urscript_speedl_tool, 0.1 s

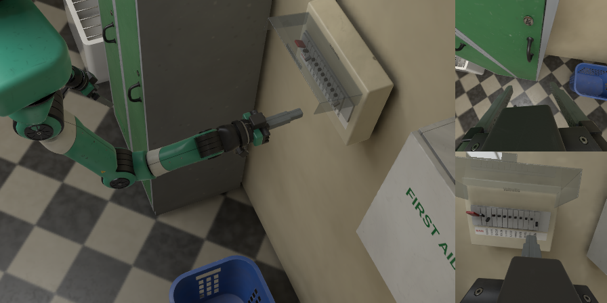R 260 1297 941, 91 -1 41, 41 0 -91, 0. L -314 1718 1292, 38 88 29, 62 0 -79, 80. Base. Camera 2702, 5 84 53, 100 -6 0

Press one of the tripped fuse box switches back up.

speedl(in_tool([-0.016, 0.024, 0.159, -0.09, -0.09, -0.07]), a=5) # right
rq_move(255) # right
speedl(in_tool([0.000, 0.000, 0.000, 0.00, 0.00, 0.00]), a=5) # left
rq_move(0) # left
set_base([0.000, 0.000, 0.00])
